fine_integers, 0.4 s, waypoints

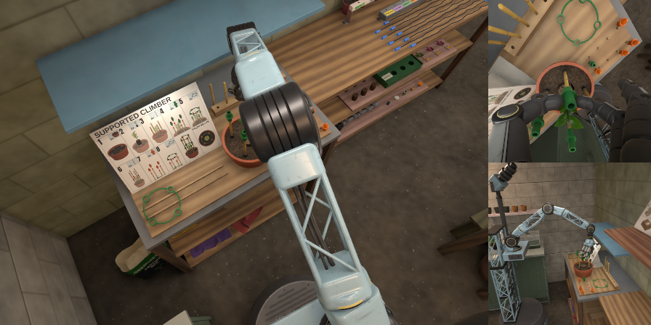R 840 -126 1105, -9 -6 -99, -69 -72 11, 19, tips 0 -23 157, 30 95 176, 0 19 161, -30 95 176. Base. Camera 209 182 2051, 40 -16 -90, -44 -90 -3
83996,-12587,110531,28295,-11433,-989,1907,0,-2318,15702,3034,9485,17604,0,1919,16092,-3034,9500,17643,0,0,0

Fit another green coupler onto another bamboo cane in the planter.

83979,-12558,108183,28289,-11428,-1051,428,0,-1038,15228,3034,9448,17621,0,-581,14392,-3034,9459,17661,-17,0,-2
